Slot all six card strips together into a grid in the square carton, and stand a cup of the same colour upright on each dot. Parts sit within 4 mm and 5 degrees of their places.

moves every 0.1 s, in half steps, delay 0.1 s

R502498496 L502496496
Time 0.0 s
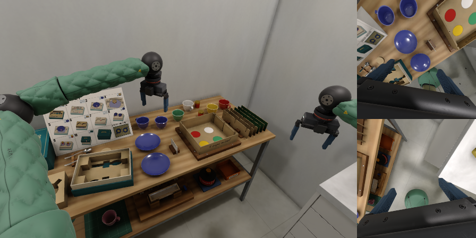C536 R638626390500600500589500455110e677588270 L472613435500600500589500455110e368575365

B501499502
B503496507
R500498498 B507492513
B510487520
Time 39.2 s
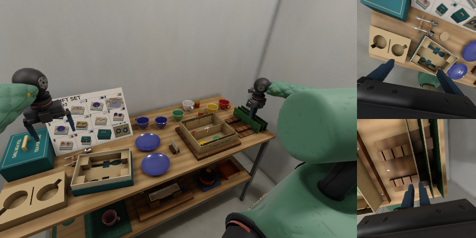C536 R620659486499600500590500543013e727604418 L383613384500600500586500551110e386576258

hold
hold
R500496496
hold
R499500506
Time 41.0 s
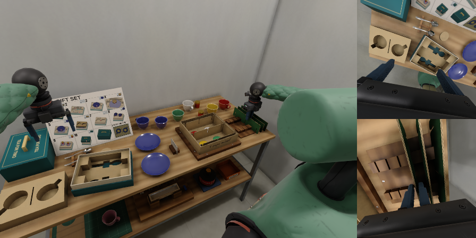C536 R619669493500600500590500543012e724604422 L383613384500600500586500551110e386576258

hold
hold
R498494498
R498478498
R500458498
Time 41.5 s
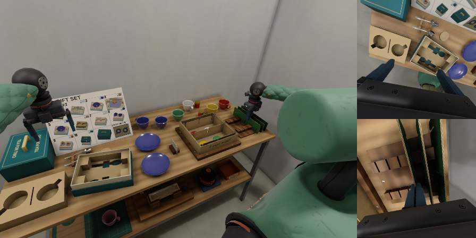C536 R619669493500600500590500543002e724604422 L383613384500600500586500551110e386576258

R500434496
R498416496
R487400493
R470398483
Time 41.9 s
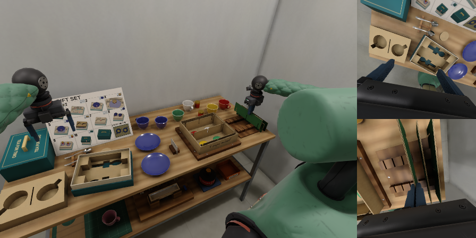C536 R619657493499600500590500543002e724603422 L383613384500600500586500551110e386576258

R435430467
R402472452e442484558
R383494444e431486567
R380496439e425488569
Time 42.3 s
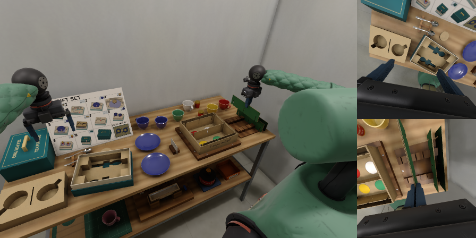C536 R606642487500600500590500543002e718600429 L383613384500600500586500552110e386576258

R385498440e421488566
R385496440
R387498442
R385500442
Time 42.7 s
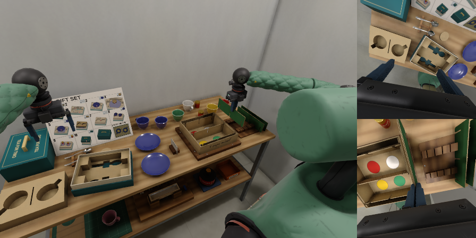C536 R580642474500600501590500543002e702597442 L383613384500600500586500551110e386576258

R385498442e391490563
R383496442e383486561
R383496442e380488556
R389498443e383492548
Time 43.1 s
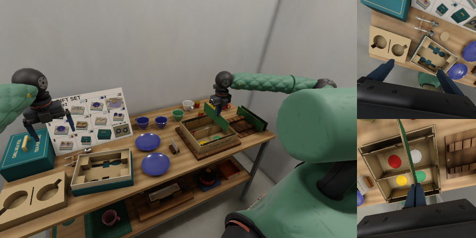C536 R555642462500600500590500543002e681594455 L383613384500600500586500551110e386576258

R389500443e375492544
R397506447
R427520462
R468534483
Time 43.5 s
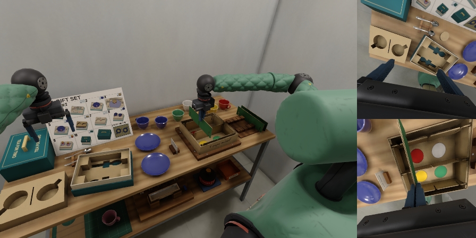C536 R531643450500600500590500543002e656592464 L382613384500600500586500551110e386576258

R493526493
hold
hold
R502498500
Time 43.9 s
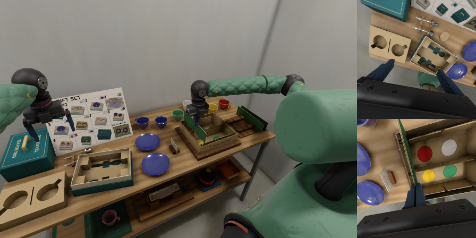C536 R526648448500600500590500543002e651595466 L383613384500600500586500551110e386576258

hold
hold
R506498501
R508500501
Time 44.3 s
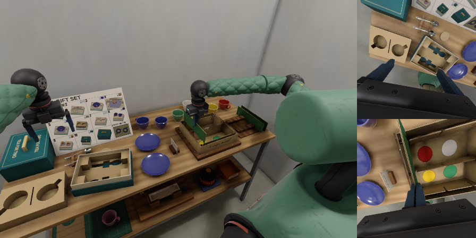C536 R526648448500600500590500543002e651595466 L382613384500600500586500552110e386576258

hold
R504498500
hold
hold
R502506498
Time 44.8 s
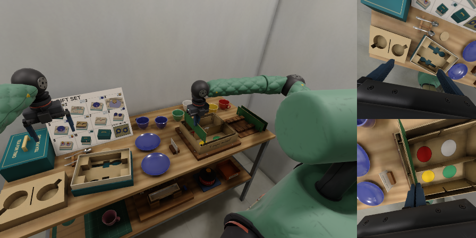C536 R527649448500600500590500543002e652595465 L382613384500600500586500551110e386576258

R502516498500498500500
R502522498
R502522498
R502522498
